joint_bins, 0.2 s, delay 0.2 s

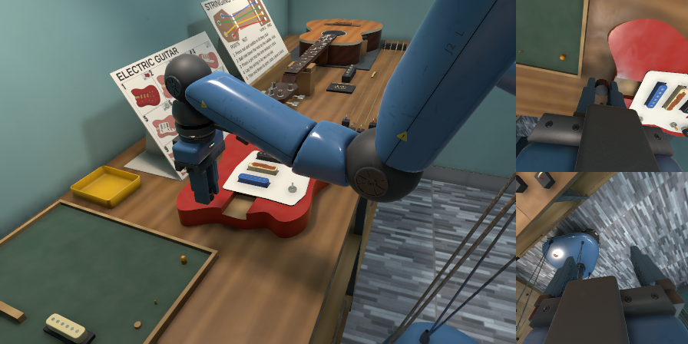R joints 31 -3 116 0 -113 -28, 357 -382 118, 0 0 -100, -5 -100 0, 94. L joints 14 12 97 0 -109 8, 493 314 112, 0 -1 -100, 37 -93 1, 24. Torso joints 771. Base. Camera 8 630 529, 61 -57 -55, -70 -71 -4

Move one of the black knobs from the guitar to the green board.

128 128 128 128 128 128 255 142 136 96 128 152 114 1 128 128 128 128
